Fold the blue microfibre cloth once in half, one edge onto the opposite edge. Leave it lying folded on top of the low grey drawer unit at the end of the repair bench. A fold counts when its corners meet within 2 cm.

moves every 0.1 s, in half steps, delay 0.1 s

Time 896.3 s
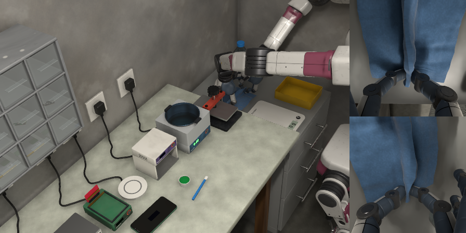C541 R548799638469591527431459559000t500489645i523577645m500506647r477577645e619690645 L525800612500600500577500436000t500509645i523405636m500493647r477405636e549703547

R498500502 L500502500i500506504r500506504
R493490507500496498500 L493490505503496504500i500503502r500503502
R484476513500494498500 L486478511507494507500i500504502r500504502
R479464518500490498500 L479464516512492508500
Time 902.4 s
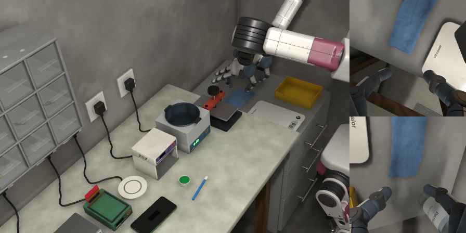C541 R556777632469593520417464543050t500465645i523603629m500533647r477603629e624668650 L540764597486597519593519469049t500535645i523397629m500467647r477397629e539660522

L567476460500494498500e502472477
L566480462500496498500
L553484469500496498500
L531490482
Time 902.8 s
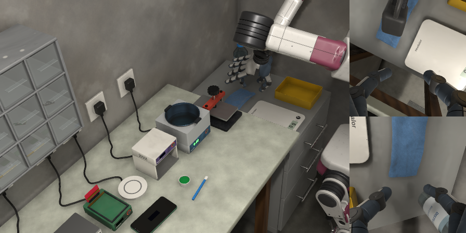C541 R556777632469593520417464543050t500465645i523603629m500533647r477603629e624668650 L554759589486597519594519473049t500535645i523397629m500467647r477397629e539655518

hold
hold
hold
L500500500500500500500
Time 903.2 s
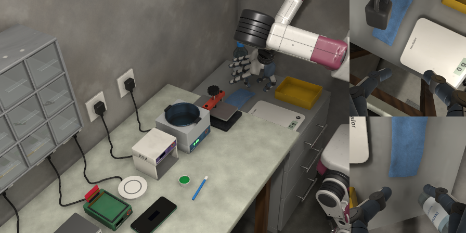C541 R556777632469593520417464543050t500465645i523603629m500533647r477603629e624668650 L555759588486597519595518473049t500535645i523397629m500467647r477397629e539654518

hold
hold
hold
hold
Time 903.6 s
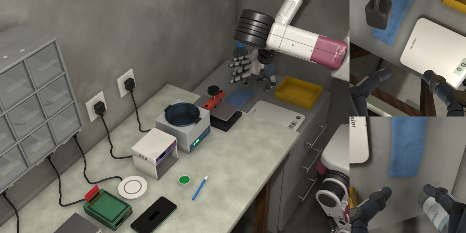C541 R556777632469593520417464543050t500465645i523603629m500533647r477603629e624668650 L555759588486597519595519473049t500535645i523397629m500467647r477397629e539654518

hold
hold
hold
hold
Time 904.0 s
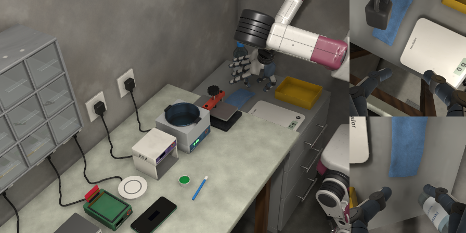C541 R556777632469593520417464543050t500465645i523603629m500533647r477603629e624668650 L555759588486597519595519473049t500535645i523397629m500467647r477397629e539654518

done
